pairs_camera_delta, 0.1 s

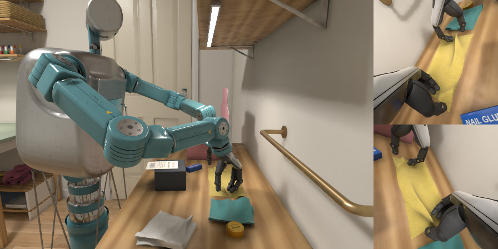R 128 213 757, -21 97 8, 87 15 47, 32, tips 15 23 124, 21 70 125, 4 70 125. L 122 174 966, -19 93 31, -81 -33 48, 32, tips 15 -23 124, 21 -70 125, 4 -70 126. Base. Camera 378, 0 -98 -19

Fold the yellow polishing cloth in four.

R: position x=+0 y=-21 z=-5 rotation rx=+1.5 ry=-0.9 rz=-3.2 thumb thumb_x=+0 thumb_y=+0 thumb_z=+0 index index_x=+0 index_y=+0 index_z=+0 middle middle_x=+0 middle_y=+0 middle_z=+0 | L: position x=+0 y=-22 z=-4 rotation rx=-2.0 ry=+1.9 rz=-2.2 grip=-1 thumb thumb_x=+0 thumb_y=-1 thumb_z=+0 index index_x=+0 index_y=+0 index_z=+0 middle middle_x=+0 middle_y=+0 middle_z=+0 | base forward=+0 left=+0 turn_left=+0.0
